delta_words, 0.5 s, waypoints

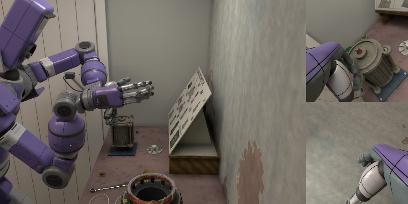R -49 258 860, 79 -18 59, 58 -10 -81, 96, tips 15 -12 123, 21 106 124, 4 106 125, -13 107 122. L -200 586 1279, -1 100 0, -31 0 -95, 2, tips 18 -33 106, 19 -57 108, 7 -43 73, -10 -41 64. Base. Camera 747, 0 35 94, 100 0 0

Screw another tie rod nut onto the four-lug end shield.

R right 0 tipaway 0t500500500 L right 3 away 1 tipnear 1 cw 61 close 1t501492497i502508496m500500494r500500494 B500500500
